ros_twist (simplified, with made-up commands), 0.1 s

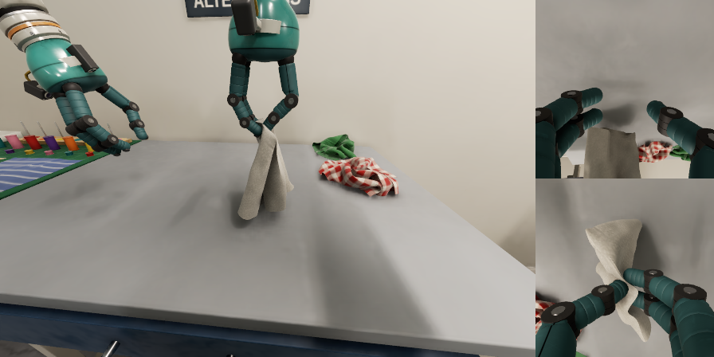R 478 45 930, 0 1 -100, 8 100 2, 0, tips 0 -5 142, 12 7 144, -12 7 145. L 489 295 901, 10 -38 -92, 99 5 9, 43, tips 0 31 146, 12 -30 147, -12 -30 146. Base. Head 6 29. Camera 193 9 992, 87 9 -48, 10 -100 0

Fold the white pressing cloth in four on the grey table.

right_twist: {linear: {x: -0.142, y: -0.111, z: 0.000}, angular: {x: 0.44, y: 0.07, z: 0.11}}
right_gripper: {position: 0.000}
right_thumb: {thumb_x: 0.000, thumb_y: 0.000, thumb_z: 0.000}
right_index: {index_x: 0.000, index_y: 0.000, index_z: 0.000}
right_middle: {middle_x: 0.000, middle_y: 0.000, middle_z: 0.000}
left_twist: {linear: {x: 0.000, y: 0.000, z: 0.000}, angular: {x: 0.00, y: 0.00, z: 0.00}}
left_gripper: {position: 0.043}
left_thumb: {thumb_x: 0.000, thumb_y: 0.000, thumb_z: 0.000}
left_index: {index_x: 0.000, index_y: 0.000, index_z: 0.000}
left_middle: {middle_x: 0.000, middle_y: 0.000, middle_z: 0.000}
cmd_vel: {linear: {x: 0.000, y: 0.000}, angular: {z: 0.00}}
head: {pan: 0.00, tilt: 0.00}
